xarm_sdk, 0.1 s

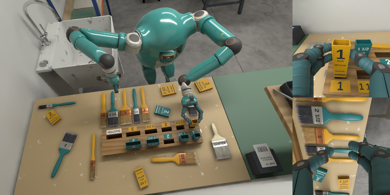R 281 -419 180, 0 -1 -100, -99 16 0, 28, tips 0 -24 145, 12 22 146, -12 22 147. L 630 -88 136, 93 -19 -32, -23 -97 -10, 28, tips 0 23 145, 12 -23 146, -12 -23 147. Base. Camera 842 -411 1010, -46 14 -88, 37 93 -5
right.set_servo_cartesian([280.9, -419.1, 180.1, -179.8, -0.7, -99.3])
right.set_gripper_position(191)
right.move_thumb(0.0, -23.6, 145.2)
right.move_index(11.5, 22.0, 146.5)
right.move_middle(-11.5, 21.8, 146.6)
left.set_servo_cartesian([630.4, -88.4, 136.0, -162.1, -70.5, -30.6])
left.set_gripper_position(192)
left.move_thumb(0.0, 22.6, 145.0)
left.move_index(11.5, -23.1, 146.3)
left.move_middle(-11.5, -22.8, 146.6)
base.move(0.0, 0.0, 0.0)

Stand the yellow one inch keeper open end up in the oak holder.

right.set_servo_cartesian([281.1, -418.9, 180.2, -179.8, -0.7, -99.2])
right.set_gripper_position(192)
right.move_thumb(0.0, -23.9, 145.2)
right.move_index(11.5, 22.5, 146.5)
right.move_middle(-11.5, 22.1, 146.1)
left.set_servo_cartesian([630.4, -88.4, 130.6, -162.0, -70.6, -30.7])
left.set_gripper_position(93)
left.move_thumb(0.0, 17.4, 143.4)
left.move_index(11.5, -18.9, 145.3)
left.move_middle(-11.5, -19.3, 145.9)
base.move(0.2, -0.1, 0.0)
